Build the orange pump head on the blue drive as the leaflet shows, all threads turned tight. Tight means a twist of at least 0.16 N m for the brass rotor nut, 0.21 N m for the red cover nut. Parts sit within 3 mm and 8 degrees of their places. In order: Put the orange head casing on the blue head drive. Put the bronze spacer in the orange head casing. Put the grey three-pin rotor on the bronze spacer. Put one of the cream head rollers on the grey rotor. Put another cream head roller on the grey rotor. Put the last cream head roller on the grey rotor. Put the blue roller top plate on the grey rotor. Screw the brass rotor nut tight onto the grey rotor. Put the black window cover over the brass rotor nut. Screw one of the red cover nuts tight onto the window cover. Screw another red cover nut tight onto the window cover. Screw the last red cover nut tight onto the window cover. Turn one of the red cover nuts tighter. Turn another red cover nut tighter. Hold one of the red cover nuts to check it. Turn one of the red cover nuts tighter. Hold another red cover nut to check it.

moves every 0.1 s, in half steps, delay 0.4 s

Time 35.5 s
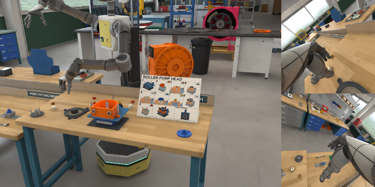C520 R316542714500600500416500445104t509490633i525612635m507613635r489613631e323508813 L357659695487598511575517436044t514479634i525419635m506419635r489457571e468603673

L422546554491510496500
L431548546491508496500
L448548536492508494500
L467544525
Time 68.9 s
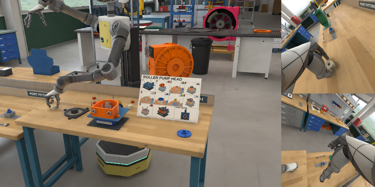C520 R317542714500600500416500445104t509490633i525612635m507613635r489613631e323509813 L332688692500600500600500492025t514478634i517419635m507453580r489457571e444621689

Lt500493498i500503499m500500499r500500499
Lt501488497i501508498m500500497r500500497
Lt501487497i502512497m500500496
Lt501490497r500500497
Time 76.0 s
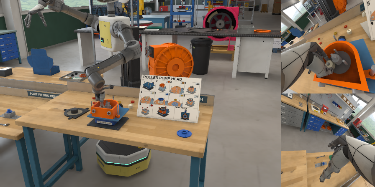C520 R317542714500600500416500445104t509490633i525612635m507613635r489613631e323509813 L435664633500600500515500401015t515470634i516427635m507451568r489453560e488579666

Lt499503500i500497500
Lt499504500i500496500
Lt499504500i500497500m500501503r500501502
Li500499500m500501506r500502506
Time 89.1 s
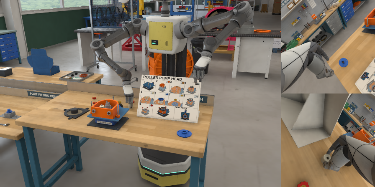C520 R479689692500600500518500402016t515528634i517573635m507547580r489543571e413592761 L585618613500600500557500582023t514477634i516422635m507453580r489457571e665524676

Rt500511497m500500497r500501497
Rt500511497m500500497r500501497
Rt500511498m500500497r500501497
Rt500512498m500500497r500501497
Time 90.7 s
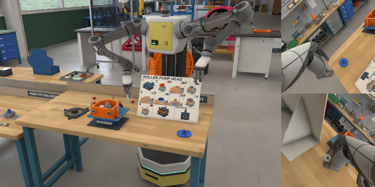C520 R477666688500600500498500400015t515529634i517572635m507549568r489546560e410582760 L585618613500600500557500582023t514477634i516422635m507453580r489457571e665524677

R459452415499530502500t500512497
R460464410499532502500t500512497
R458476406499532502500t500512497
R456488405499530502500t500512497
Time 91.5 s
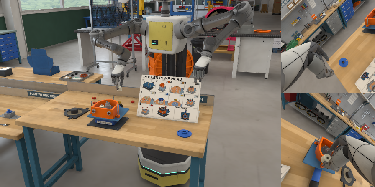C520 R461640654500600500451501413015t515529634i517572635m507549568r489546560e417569741 L585618613500600500557500582023t514477634i516422635m507453580r489457571e665524677

R483550470496516502500t500512497
R490546490t500512497
R496534502t500512497
R499518504t500512497
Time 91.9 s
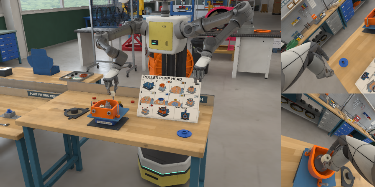C520 R452642633501600502433502426015t515529634i517572635m507549568r489546560e429571728 L585618613500600500557500582023t514477634i516422635m507453580r489457571e665524677

R499506504499500502500t500512497
Rt500512497
R500498503t500512497
Rt500512497
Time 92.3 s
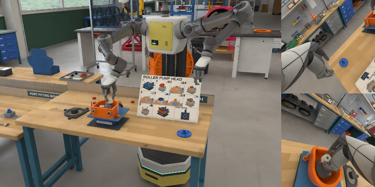C520 R450651629501600500427501431015t515529634i517572635m507549568r489546560e434576725 L585618613500600500557500582023t514477634i516422635m507453580r489457571e665524677

Rt500512497
Rt500512497
R499502504t500512497
R502506504t500512497
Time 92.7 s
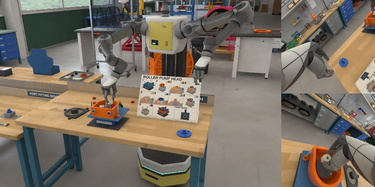C520 R450652629500600500427500431015t515529634i517572635m507549568r489546560e435577725 L585618613500600500557500582023t514477634i516422635m507453580r489457571e665524677

R502510504t500512497
R500512503t500512497
R499514504t499512497
R499514504t499512497
R500514503t499512497e510520500
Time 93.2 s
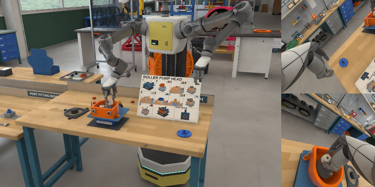C520 R450653629500600500428500431015t515529634i517572635m507549568r489546560e435577725 L585618613500600500557500582023t514477634i516422635m507453580r489457571e665524677

R500516503t499512497e510520500
R499520504t499512497
R499524504t499512497
R499518504t499512497
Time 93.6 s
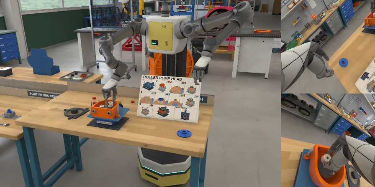C520 R450657629500600500427500431015t515529634i517572635m507549568r489546560e436579724 L585618613500600500557500582023t514477634i516422635m507453580r489457571e665524677

R500512503t499512497
R500508503498500499500t499512497
R500504503t499512497
R499500504t499512497
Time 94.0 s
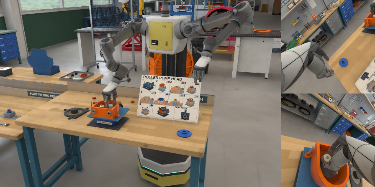C520 R450662629500600500427500431015t515529634i517573635m507549568r489546560e437582725 L585618613500600500557500582023t514477634i516422635m507453580r489457571e665524677

Rt499512497
Rt499512497
R500498503t499512497
Rt499512497
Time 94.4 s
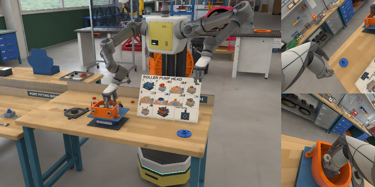C520 R450664629500600500427500431015t515529634i517573635m507549568r489546560e438584725 L585618613500600500557500582023t514477634i516422635m507453580r489457571e665524677

Rt499512497
Rt499509498i501492499
Rt500503499i501497499
Rt500499500i500500499
Ri500500499
Rt500499500i500501500
Rt500499500
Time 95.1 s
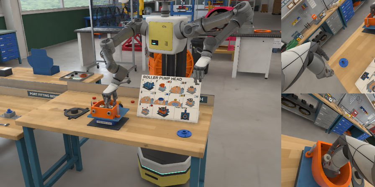C520 R450664629500600500427500431015t515529634i517573635m507549568r489546560e438584725 L585618613500600500557500582023t514477634i516422635m507453580r489457571e665524677

Rt500497500i500502501
Ri500502500
R499496504t500497500m500499504r500499503
R499480504i500501500m500498507r500498506
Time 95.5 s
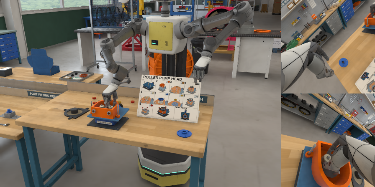C520 R450664629500600500427500431018t515527634i517575635m507549568r489546560e438584725 L585618613500600500557500582023t514477634i516422635m507453580r489457571e665524677

R500460503m500498508r500497507
R500440503m500500507r500499506
R501424506500498500500i500501500m500500505r500500505
R511412518500488500500
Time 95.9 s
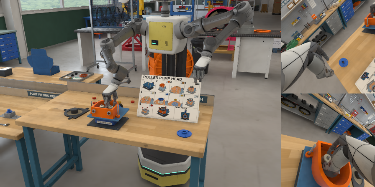C520 R450664629500600500427500431022t514525634i517577635m507548569r489546561e438584725 L585618613500600500557500582023t514477634i516422635m507453580r489457571e665524677

R524408535500476500500t500498500i500503500m500500502r500500502
R537414550500470500500t499496500i499503500e456462532
R548424563503468500500
R555432571503468500500
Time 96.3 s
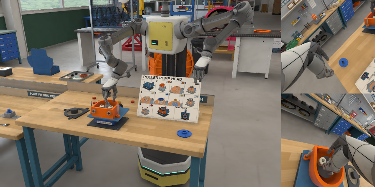C520 R450652629500600499428500431022t514524634i517578635m507547578r489544569e434577725 L585618613500600500557500582023t514477634i516422635m507453580r489457571e665524677

R558438573501468498500i500501500
R561444575501468498500
R562448578503468500500
R563452579503468500500
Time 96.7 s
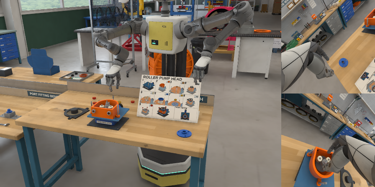C520 R458634638500600499443499418027t514521634i516581635m507547580r489544571e424567732 L585618613500600500557500582023t514477634i516422635m507453580r489457571e665524677

R565458580501466498500
R567464584501466498500
R567470584504468498500
R568478586504468498500
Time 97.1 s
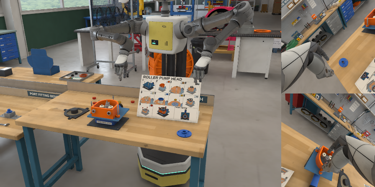C520 R471621654499600499465499406028t514520634i516582635m507547580r489544571e417559739 L585618613500600500557500582023t514477634i516422635m507453580r489457571e665524677

R570486587501468498500e497498500
R570498587501468498500e504510498
R570510587503468500500
R567524584503466500500
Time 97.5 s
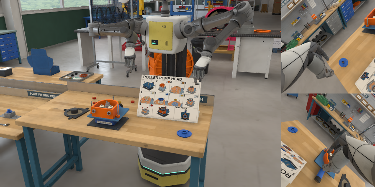C520 R486613672500600499489499401028t514520634i516582635m507547580r489544571e414553743 L585618613500600500557500582023t514477634i516422635m507453580r489457571e665524676

R565538580501466498500
R560556574501468498500
R553568567501468498500
R546580559501468498500
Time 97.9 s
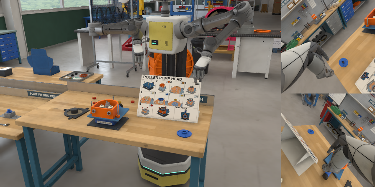C520 R501612690500600499513499401028t514520634i516582635m507547580r489544571e415554743 L585618613500600500557500582023t514477634i516422635m507453580r489457571e665524677

R537588550500468500500
R531594543500468500500
R525598533501468498500
R518602526501468498500
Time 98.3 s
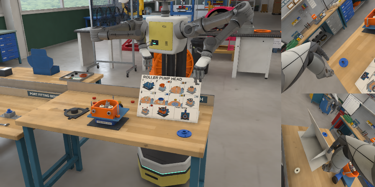C520 R514624705500600500537500407028t514520634i516582635m507547580r489544571e418564739 L585618613500600500557500582023t514477634i516422635m507453580r489457571e665524676

R513604520500470500500
R508604516498470499500
R504600511498470499500
R502586507500474500500
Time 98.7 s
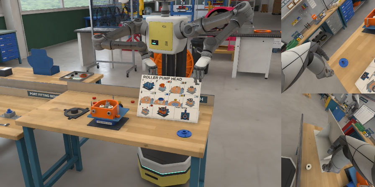C520 R522645714500600500559500419028t514520634i516582635m507547580r489544571e421579740 L585618613500600500557500582023t514477634i516422635m507453580r489457571e665524676

R500570503501480498500
R499550502501488498500
R498534503
R499516504
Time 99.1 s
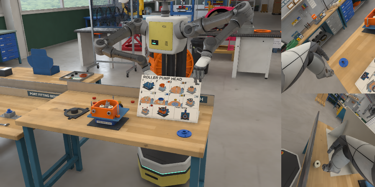C520 R524668717500600500576500435028t514520634i516582635m507547580r489544571e423587741 L585618613500600500557500582023t514477634i516422635m507453580r489457571e665524676

R500504503
hold
hold
hold
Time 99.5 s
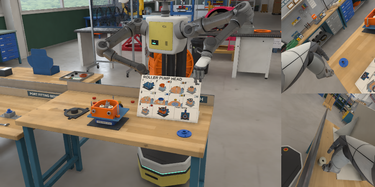C520 R524681718500600501582500443028t514520634i516582635m507547580r489544571e426590739 L585618613500600500557500582023t514477634i516422635m507453580r489457571e665524676

R498514503
R498530503497500500500
R499532504
R499524504
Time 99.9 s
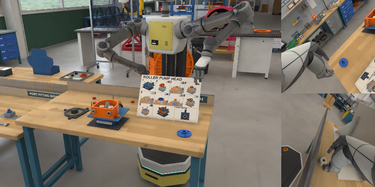C520 R524682718500600501582500443028t514520634i516582635m507547580r489544571e427591739 L585618613500600500557500582023t514477634i516422635m507453580r489457571e665524676

R500512503
R500504503
hold
Rt500502500i500499500
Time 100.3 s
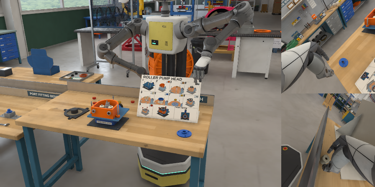C520 R524687718500600500582500443028t514520634i516582635m507547580r489544571e427594740 L585618613500600500557500582023t514477634i516422635m507453580r489457571e665524676

Rt501505500i500495500
Rt501508500i500492500
Rt501510500i500490500
Rt500501500i500499500
Rt500505499i501494499m500500499r500500499
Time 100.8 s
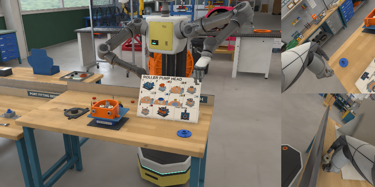C520 R524689718500600500582500443028t514520634i516582635m507547580r489544571e428596741 L585618613500600500557500582023t514477634i516422635m507453580r489457571e665524676

Rt501509498i502490498m500500496r500500497
Rt501512497i502487497
Rt501512497i501489497m500500496r500500497
Rt501512497m500500497r500500497
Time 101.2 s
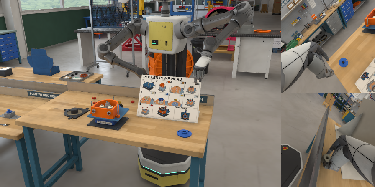C520 R524689718500600500582500443016t515528634i516574635m507547580r489544571e428596741 L585618613500600500557500582023t514477634i516422635m507453580r489457571e665524676

Rt501512497i501489497m500500497r500500497
Rt501512497m500500497r500500497
Rt501512497m500500497r500501497
Rt501512497m500500497r500501497
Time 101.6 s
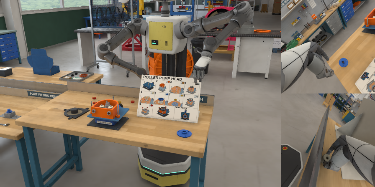C520 R524689718500600500582500443013t515529634i517571635m507547576r489544568e428596741 L585618613500600500557500582023t514477634i516422635m507453580r489457571e665524676

Rt501512497m500500497r500501497
R500496503t501512497m500501498r500501498
R500480503500502500500t501512497m500501498
R499462502500508500500t501512497m500501499r500501499
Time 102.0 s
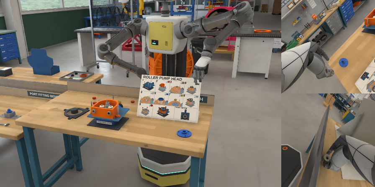C520 R524689718500600500582500443013t515530634i517571635m507547572r489544564e428596741 L585618613500600500557500582023t514477634i516422635m507453580r489457571e665524676

R499446502500518500500t501512497m500501499r500501499
R499432502500528500500t501512497
R496422502500534500500t501512497
R496420499500536500500t501512497
